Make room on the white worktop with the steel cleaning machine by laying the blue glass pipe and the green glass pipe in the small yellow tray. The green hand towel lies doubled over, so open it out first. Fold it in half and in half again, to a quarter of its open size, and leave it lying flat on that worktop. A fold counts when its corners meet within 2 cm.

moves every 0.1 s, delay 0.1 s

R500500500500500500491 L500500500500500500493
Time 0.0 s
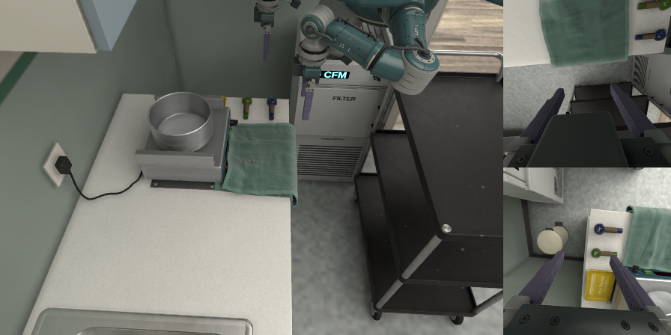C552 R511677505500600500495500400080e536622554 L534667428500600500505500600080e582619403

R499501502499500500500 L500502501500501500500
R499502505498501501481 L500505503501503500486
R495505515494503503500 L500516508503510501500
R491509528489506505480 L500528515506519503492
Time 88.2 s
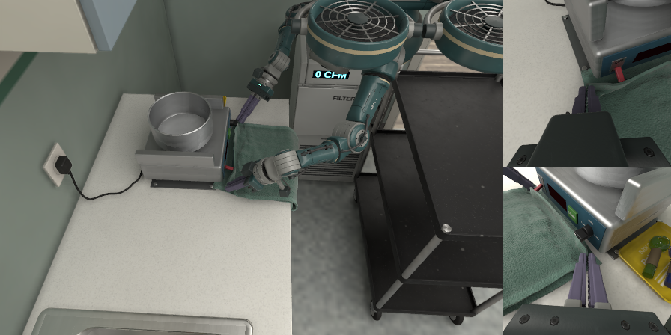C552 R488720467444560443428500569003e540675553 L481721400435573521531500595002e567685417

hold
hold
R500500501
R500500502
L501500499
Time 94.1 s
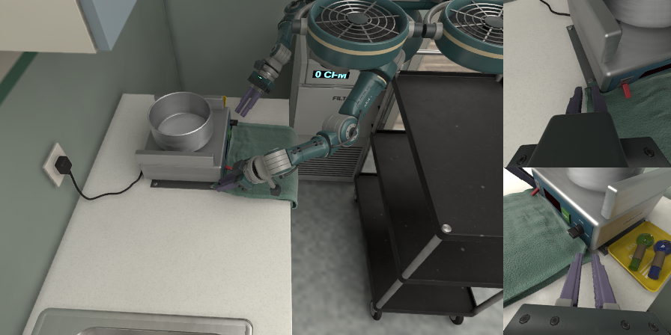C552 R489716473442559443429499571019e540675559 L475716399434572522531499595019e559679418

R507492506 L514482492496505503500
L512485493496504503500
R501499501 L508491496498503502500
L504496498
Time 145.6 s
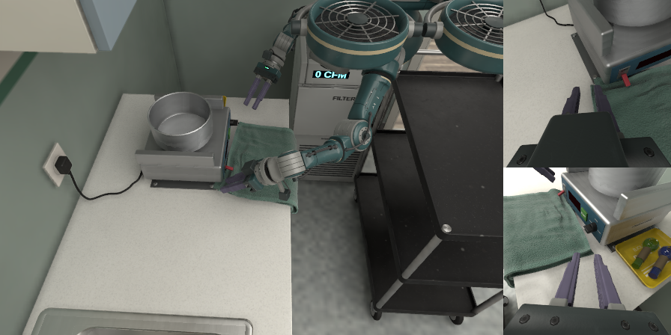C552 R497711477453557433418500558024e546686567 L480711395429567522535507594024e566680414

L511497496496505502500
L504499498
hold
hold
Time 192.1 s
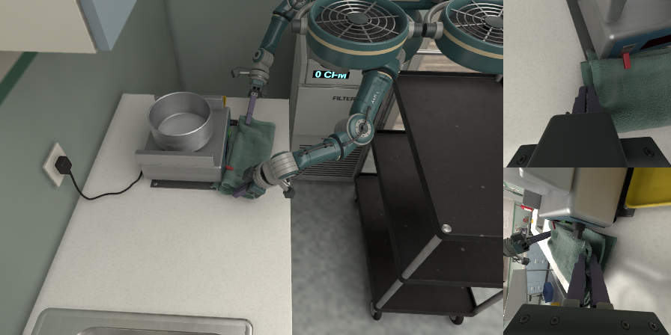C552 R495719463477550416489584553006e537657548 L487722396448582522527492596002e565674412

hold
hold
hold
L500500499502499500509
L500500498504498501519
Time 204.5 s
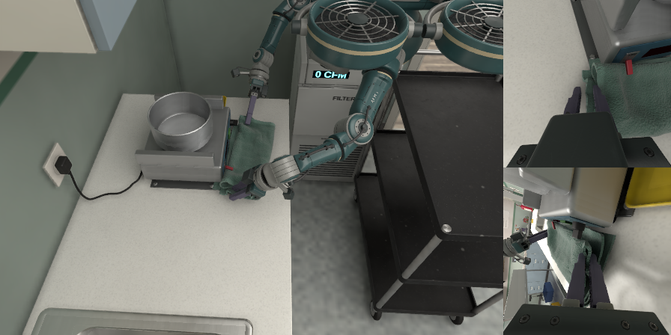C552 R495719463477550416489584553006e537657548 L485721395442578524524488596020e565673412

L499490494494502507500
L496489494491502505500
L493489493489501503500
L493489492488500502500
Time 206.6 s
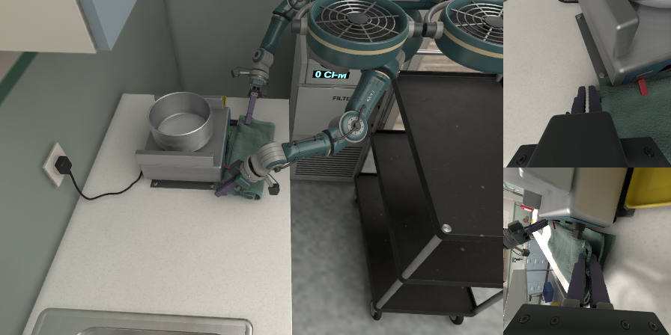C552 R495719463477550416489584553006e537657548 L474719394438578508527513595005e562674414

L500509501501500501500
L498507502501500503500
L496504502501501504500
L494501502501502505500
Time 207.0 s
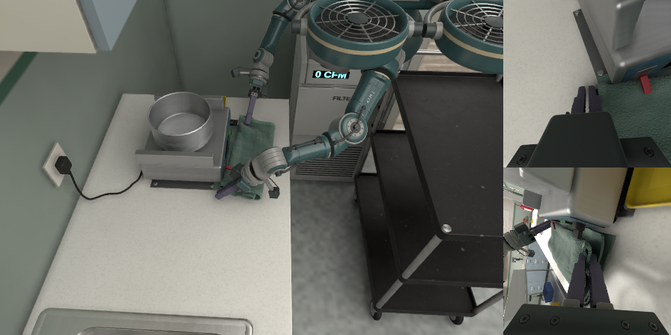C552 R495719463477550416489584553006e537657548 L474723395436576508527512595005e562675414

L494500502501502505500
L494500503501501504500
L494500503
L494499503
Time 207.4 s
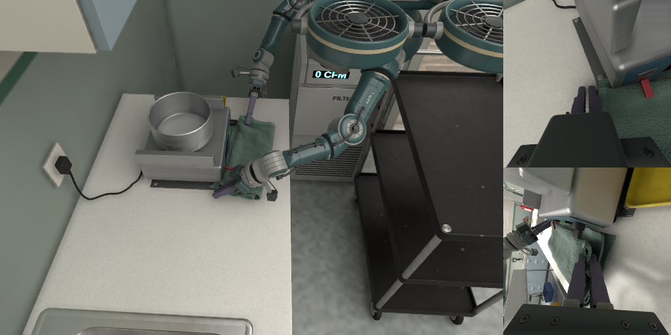C552 R495719463477550416489584553006e537657548 L472723396432572511528513595005e562677415

L495497503
L497494502
L498491501
L501487499
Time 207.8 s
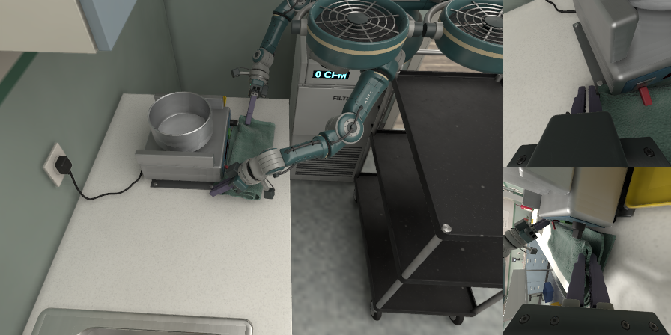C552 R495719463477550416489584553006e537657548 L470722397432572511528512595005e560676416

L507483497500500499500
L514481494499499497500
L521481492499498496500
L525483491499498497500
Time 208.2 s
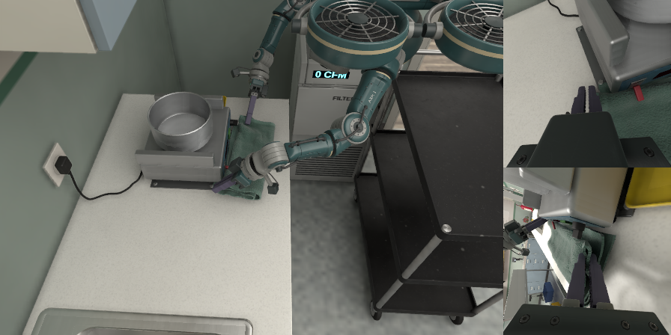C552 R495719463477550416489584553006e537657548 L473715395433574510528513595005e563674413

L530489492500499498500
L532493494e535480482
L528497496e532476485
L521498498
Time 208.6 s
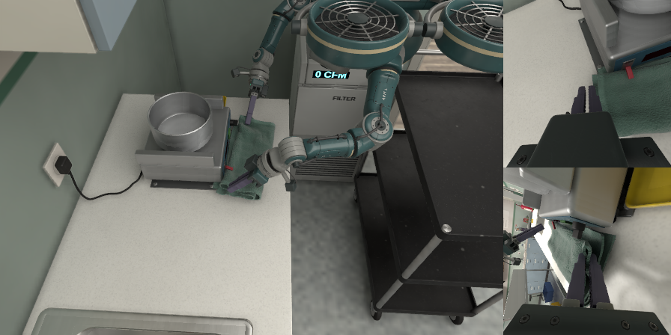C552 R495719463477550416489584553006e537657548 L485710392435575508526513596005e575669406

L512500500
hold
hold
hold
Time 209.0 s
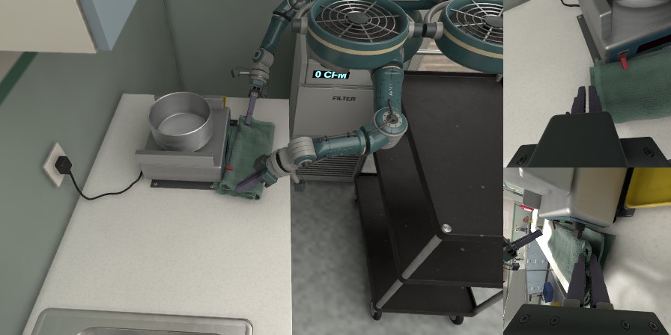C552 R495719463477550416489584553006e537657548 L489710392435575508527513596005e581663404

hold
L499504498503500498507
L498507497506499496514
L496509495510498495500
L495512496513497494516
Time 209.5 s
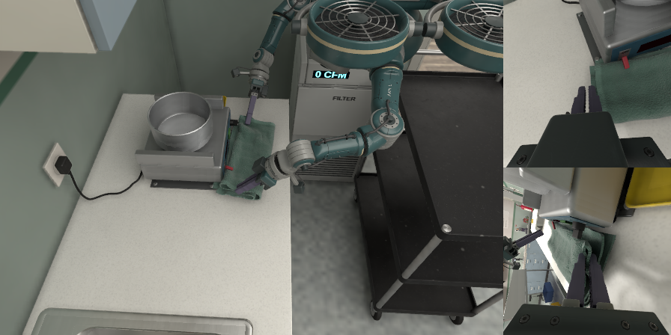C552 R495719463477550416489584553006e537657548 L489711391437577511526508596006e579664404

L494513497513498493500
L493512498512498493500
L495511499510498495500
L497511501506499497500
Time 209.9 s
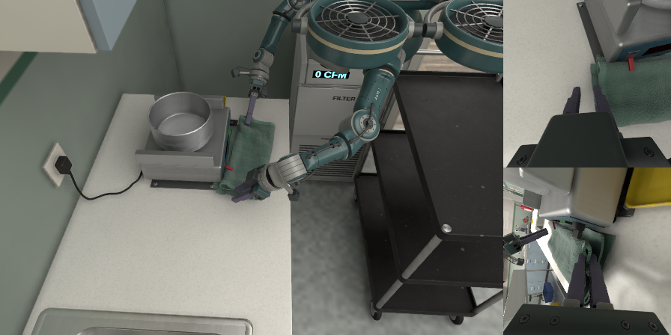C552 R495719463477550416489584553006e537657548 L487716390442579522524491597022e565669410

L499511501
L499510502
L500508502
L501504505500499500500
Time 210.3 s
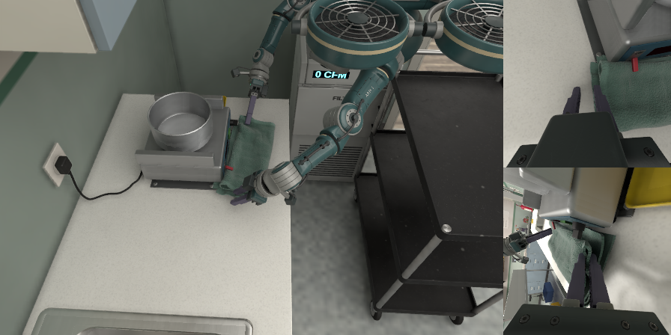C552 R495719463477550416489584553006e537657548 L486720391445579527523483596022e557667414

L501501507
L502500509
L501500509
L501502506
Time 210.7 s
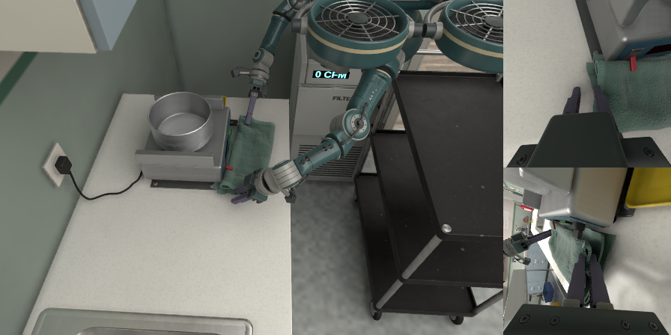C552 R495719463477550416489584553006e537657548 L487722393445579527522483596022e563671412

L501503504
L501503502
L500503500
hold
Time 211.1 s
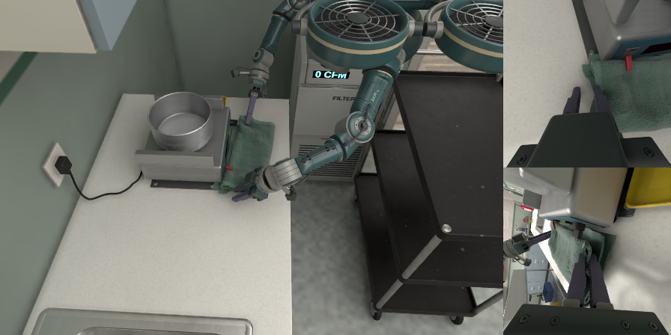C552 R495719463477550416489584553006e537657548 L487722395445579527522483596022e565672411

L500501500
hold
L500500500500500500484
L500501500
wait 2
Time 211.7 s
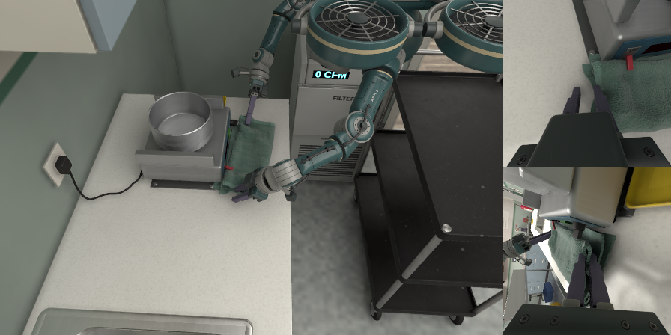C552 R495719463477550416489584553006e537657548 L487723395445579527522483596022e565672411

hold
hold
hold
hold
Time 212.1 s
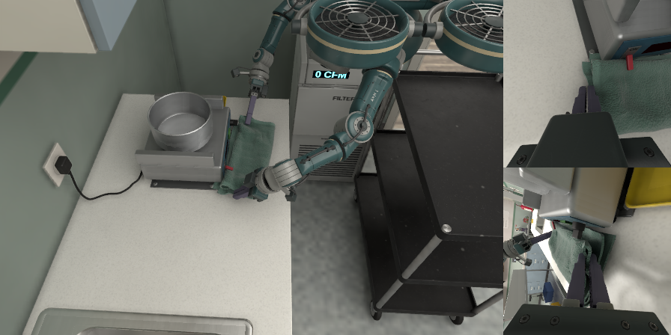C552 R495719463477550416489584553006e537657548 L487723395445579527522483596002e565672411

L500500501
L501499503
L501499504
L501499505
L501499505
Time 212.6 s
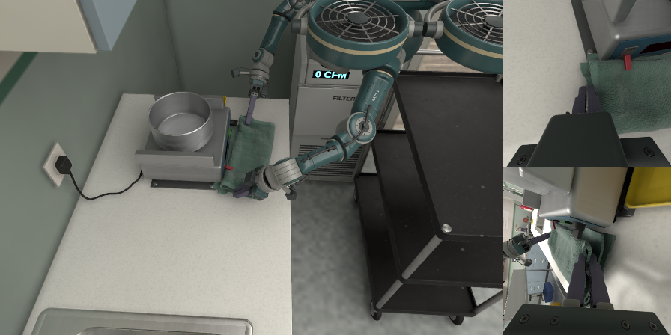C552 R495719463477550416489584553006e537657548 L487723396445579527522483596002e566672411

L501498503
L500498500
L500497499
L500497500
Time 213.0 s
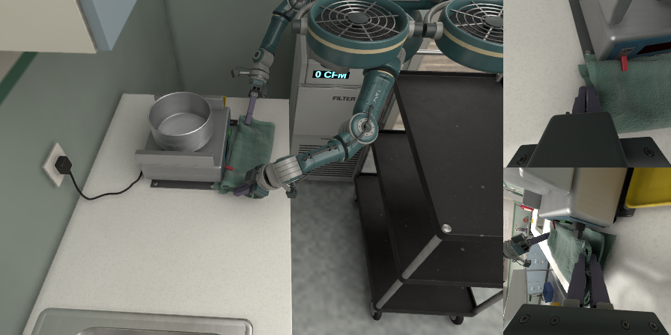C552 R495719463477550416489584553006e537657548 L487722397445579527522483596002e567672410

L500497500
L500498500500500500497
hold
hold
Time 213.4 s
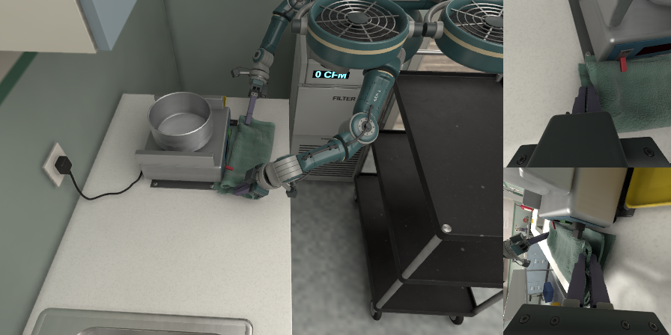C552 R495719463477550416489584553006e537657548 L487721397445579527522483596002e567672410

L500500500500500500506
hold
hold
hold
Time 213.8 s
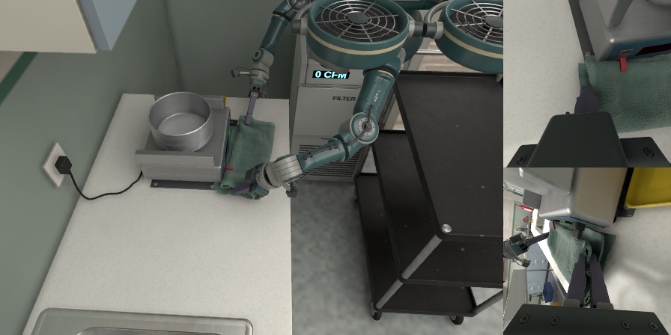C552 R495719463477550416489584553006e537657548 L487721397445579527522483596000e568672410

hold
hold
L500500499500500500509
L500499498500500500519
L499499497
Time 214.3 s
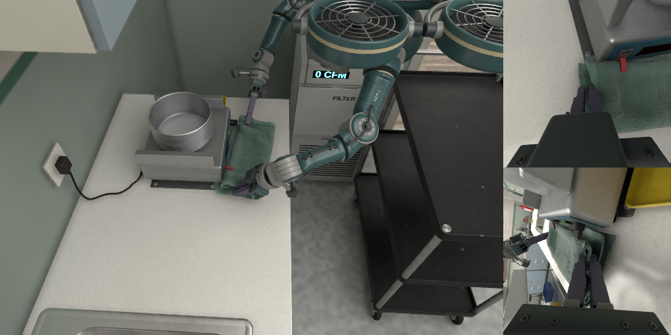C552 R495719463477550416489584553006e537657548 L487721397445579527522483596011e567672410

L499499496500499501508
L499499495
L499499495500498501500
L499500498
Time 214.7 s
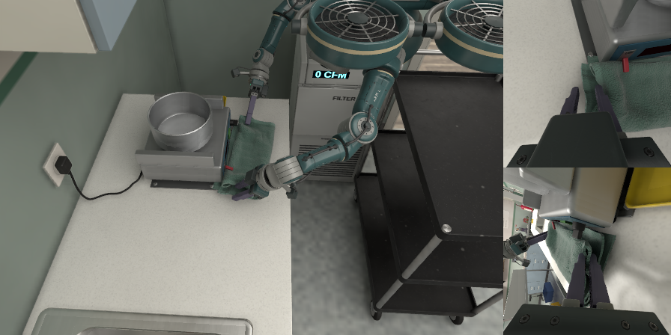C552 R495719463477550416489584553006e537657548 L487720395444579526521483596027e567672410

L500501501
L501502503
L501503504
L501504503
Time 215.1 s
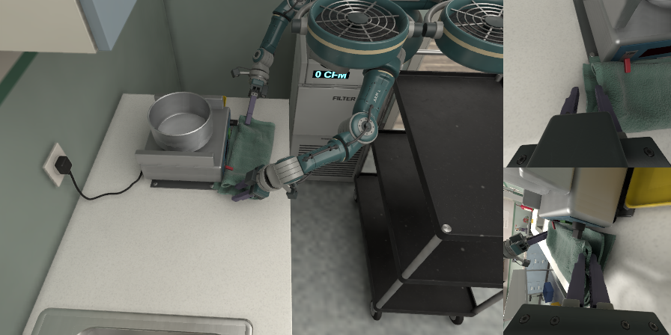C552 R495719463477550416489584553006e537657548 L487721395444578526520483596027e567672410

L500505501
L500504500
L500504500
L500502500
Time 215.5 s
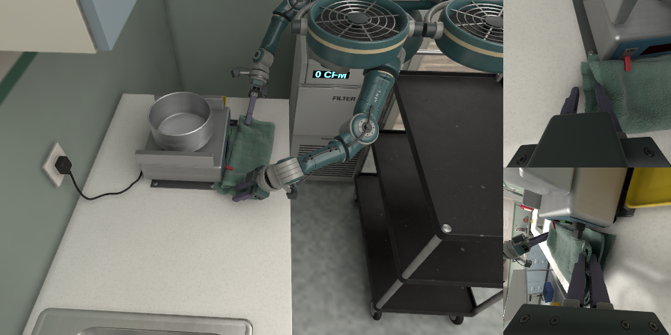C552 R495719463477550416489584553006e537657548 L487722396443578526520483596027e568673410

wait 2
L500501500500500500478
hold
L500500501
hold
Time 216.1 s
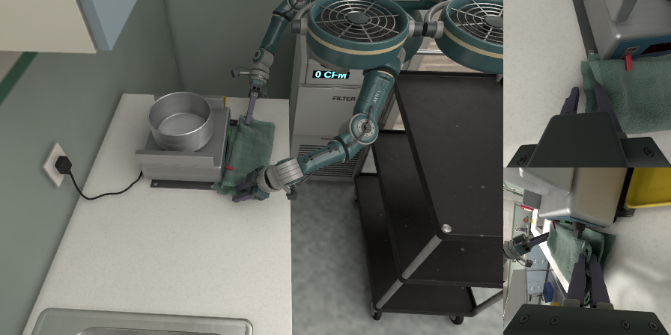C552 R495719463477550416489584553006e537657548 L487723396443578526520483596028e568673410

hold
hold
hold
hold
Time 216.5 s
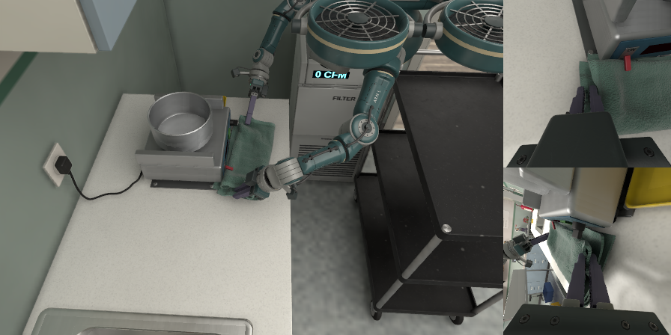C552 R495719463477550416489584553006e537657548 L487723396443578526520483596005e568673410

hold
L501501502
L501501504
L502500505
L502500504
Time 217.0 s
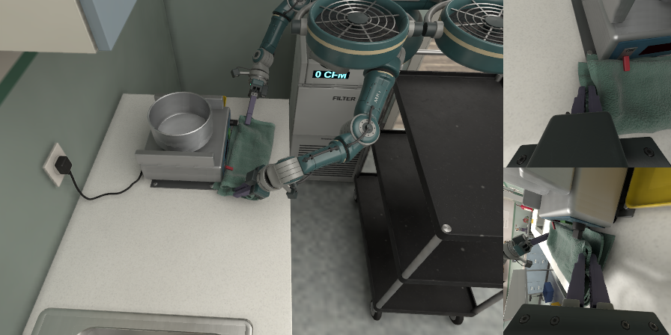C552 R495719462477550416489584553006e537657548 L487723396443578526520483596004e569673410

hold
hold
hold
L500501500
L500499499
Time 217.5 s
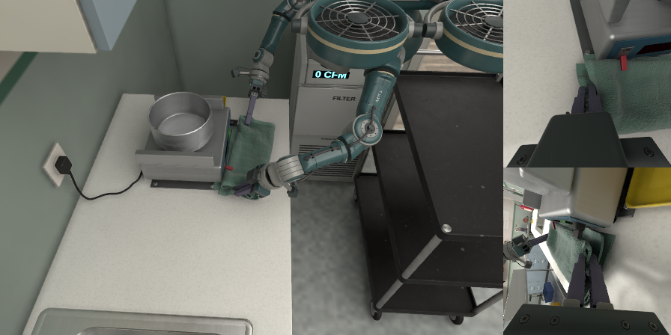C552 R495719463477550416489584553006e537657548 L488722397443578525520483597004e570673410

L500497499
L500496498
L499496498
hold
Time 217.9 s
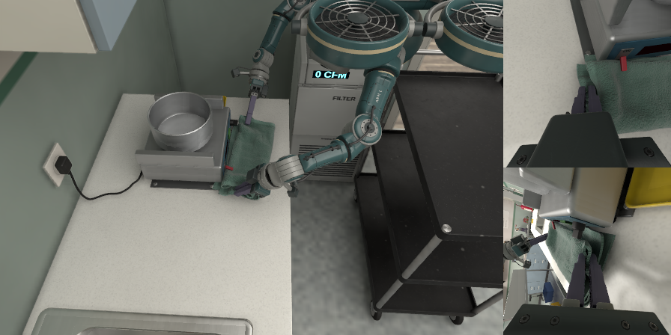C552 R495719463477550416489584553006e537657548 L488722397443578526520483596004e570673410

L500499500
hold
hold
hold
L500498500499501502500
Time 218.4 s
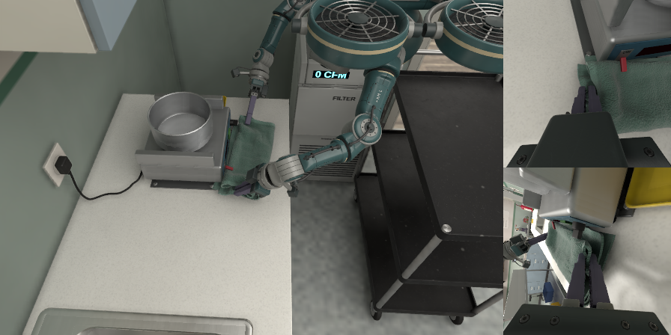C552 R495719463477550416489584553006e537657548 L488721397443578526520483596004e569672409

L500495501498501503500
L500492502497502505500
L500490503496502506500
L498490504497503506500
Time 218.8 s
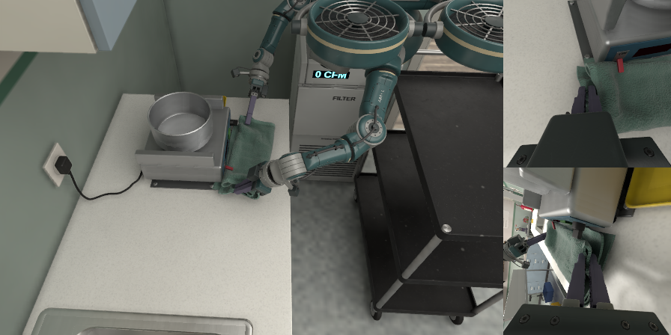C552 R495719463477550416489584553006e537657548 L488719397441577525522486597004e572672408

L495493504498502505500
L491496503499501503500
L490500503
L489501503
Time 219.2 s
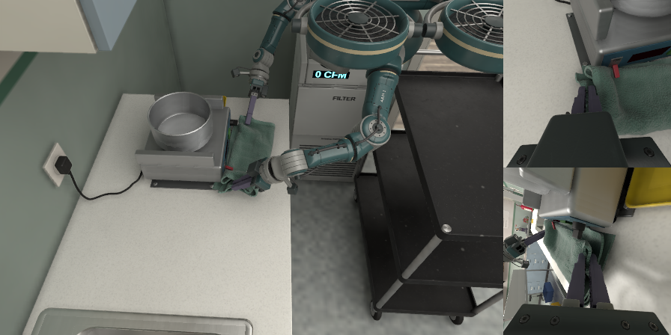C552 R495719463477550416489584553006e537657548 L485716399436573524525491596004e574672408

L490503503500500499500
L492506501501499495500
L495510500501498491500
L497511500501498491500
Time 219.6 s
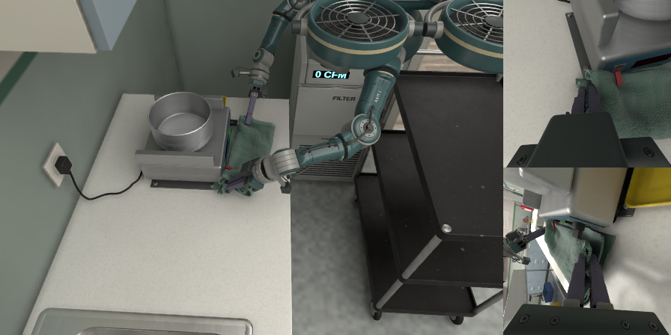C552 R495719463477550416489584553006e537657548 L482718399440576524524489596004e569673410

L498511501501499493500
L500509500
L500507500500500498500
L503505499
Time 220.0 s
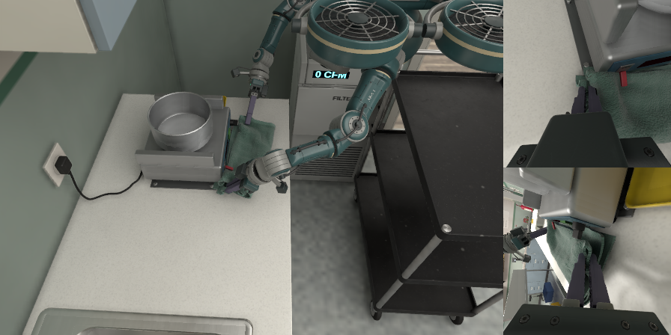C552 R495719463477550416489584553006e537657548 L481722399445580524522486597004e562672413

L505503499
L508503498
L508503499
L508502499
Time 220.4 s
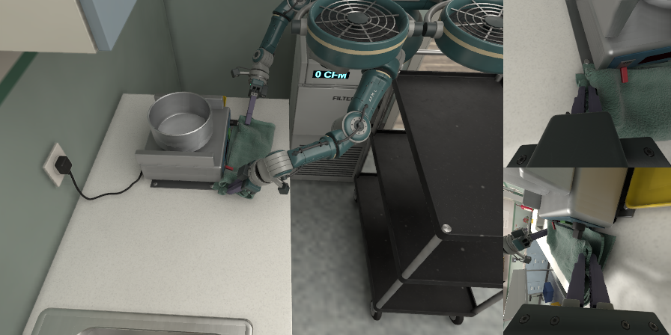C552 R495719463477550416489584553006e537657548 L482722399446580524522486597004e563673413

L508502498
L508502498
L506503499
hold
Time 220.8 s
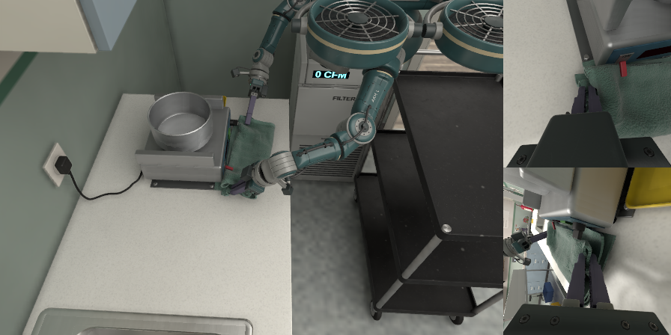C552 R495719463477550416489584553006e537657548 L485722398446580524522486597004e566673411

hold
L504502499
L504501499500500499516
hold
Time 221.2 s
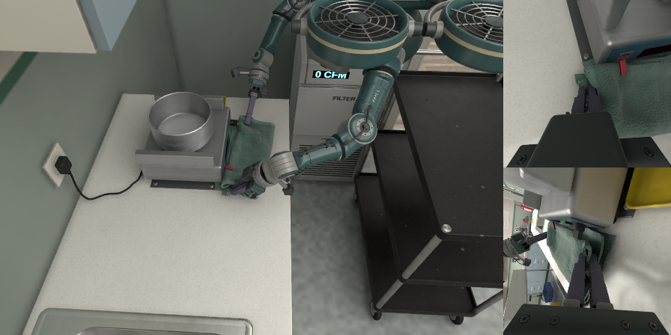C552 R495719463477550416489584553006e537657548 L485722398445580524522486597004e567673411

hold
hold
hold
hold
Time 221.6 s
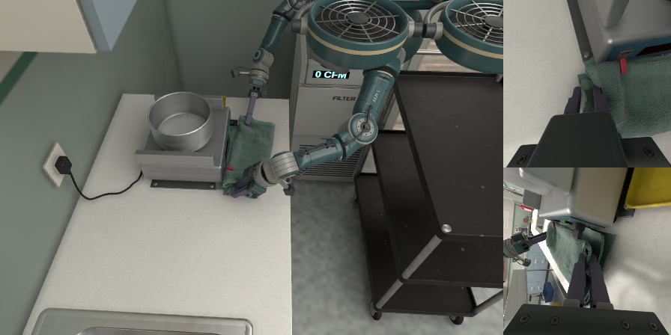C552 R495719463477550416489584553006e537657548 L486722398446581524522486597020e567673411

hold
L501499500
L501498499
L500496498500500501500
L499493497499500503500
L499490495499501506500
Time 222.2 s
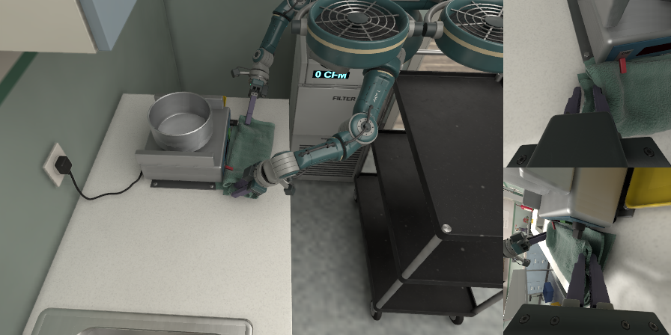C552 R495719463477550416489584553006e537657548 L486722398446581524522486597020e567672410

L500489494498502509500
L500488493495502509500
L501488492492502507500
L501488490489501504500
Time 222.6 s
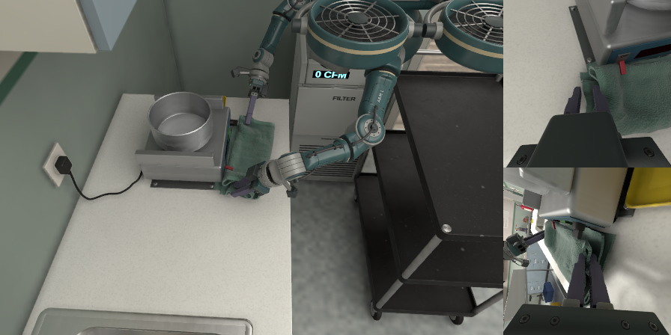C552 R495719463477550416489584553006e537657548 L486717395438576522525492596020e572672408

L502489489487501502500
L501491491488501501500
L501494494492501501500
L501497497
